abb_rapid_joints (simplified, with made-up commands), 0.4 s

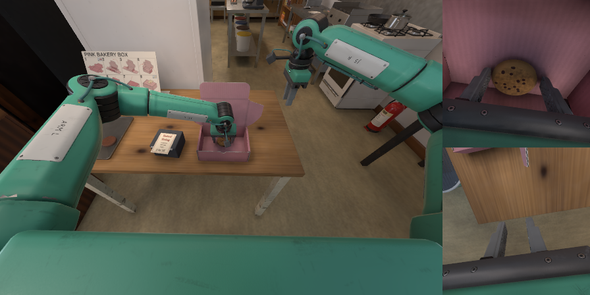R joints 96 41 -83 91 -87 104 -40, 634 -244 249, -1 -5 -100, 100 -1 -1, 30. L joints 91 15 -111 91 -104 67 -99, 620 0 19, 23 0 -97, 0 100 0, 78. Torso joints 592. Base. Camera 132 0 576, 62 1 -78, 2 -100 0
T_ROB_R: MoveAbsJ [96.1,41.0,-82.9,90.5,-87.0,103.7,-39.8], v10, fine, tool0;
T_ROB_R: g_MoveTo 30.4;
T_ROB_L: MoveAbsJ [91.3,14.6,-110.8,90.8,-103.5,66.6,-98.9], v10, fine, tool0;
T_ROB_L: g_MoveTo 77.7;
Set_torso [591.9];
Set_base [0.0,0.0,0.0];

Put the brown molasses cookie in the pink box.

T_ROB_R: MoveAbsJ [96.1,41.0,-82.9,90.6,-87.0,103.7,-39.8], v10, fine, tool0;
T_ROB_L: MoveAbsJ [95.6,16.2,-108.2,95.2,-100.2,70.4,-98.1], v150, fine, tool0;
